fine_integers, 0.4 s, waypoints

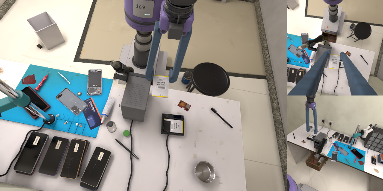R 651 160 250, -6 1 -100, -9 100 2, 61. Camera 1032 126 815, -44 -3 -90, -17 98 5
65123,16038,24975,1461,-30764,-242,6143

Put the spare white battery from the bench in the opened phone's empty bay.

70961,3138,28372,2161,-30478,27,5674
